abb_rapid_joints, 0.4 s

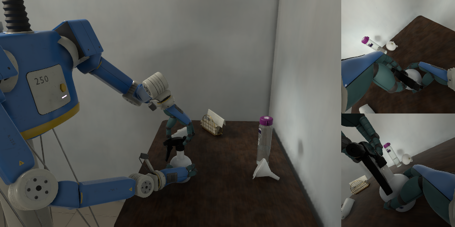R joints 27 13 -61 69 17 5 93, 502 181 50, -9 95 -28, 100 10 1, 75, tips 17 1 126, 21 94 127, 5 89 126. L joints 26 39 -32 121 25 -102 64, 495 169 168, -16 -5 -99, -95 -28 17, 38, tips 12 -21 124, 21 -74 125, 4 -75 125. Torso joints 659. Camera 744 -700 612, -28 89 -35, 96 28 -4
T_ROB_R: MoveAbsJ [26.9,12.8,-61.1,69.4,17.1,4.8,92.8], vmax, fine, tool0;
T_ROB_R: g_MoveTo 75.0;
T_ROB_R: Set_thumb [17.3,1.4,125.9];
T_ROB_R: Set_index [20.5,93.8,127.2];
T_ROB_R: Set_middle [5.4,89.0,125.9];
T_ROB_L: MoveAbsJ [25.8,39.1,-32.1,121.4,25.4,-102.4,64.1], vmax, fine, tool0;
T_ROB_L: g_MoveTo 38.1;
T_ROB_L: Set_thumb [12.4,-21.3,123.7];
T_ROB_L: Set_index [21.0,-73.6,125.1];
T_ROB_L: Set_middle [3.9,-75.2,124.9];
Set_torso [659.1];

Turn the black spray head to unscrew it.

T_ROB_R: MoveAbsJ [26.6,12.5,-61.0,69.4,17.0,4.0,92.6], vmax, fine, tool0;
T_ROB_R: g_MoveTo 59.7;
T_ROB_R: Set_thumb [19.5,47.5,121.7];
T_ROB_R: Set_index [19.7,68.0,128.4];
T_ROB_R: Set_middle [4.7,70.7,122.6];
T_ROB_L: MoveAbsJ [27.2,40.0,-30.7,122.6,28.6,-103.1,61.1], vmax, fine, tool0;
T_ROB_L: g_MoveTo 53.2;
T_ROB_L: Set_thumb [15.6,-11.7,123.8];
T_ROB_L: Set_index [21.0,-82.0,125.1];
T_ROB_L: Set_middle [3.9,-81.8,125.1];
